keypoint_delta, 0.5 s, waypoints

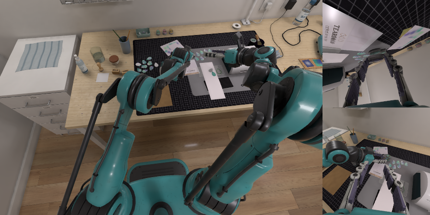R 244 547 605, -50 52 69, 86 22 46, 48. L 169 701 771, 31 61 73, -88 -11 47, 49. Camera 1513, 0 88 48, 100 0 0

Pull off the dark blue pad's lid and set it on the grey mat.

R548499593502531471499527477 L523467480532467512482516495
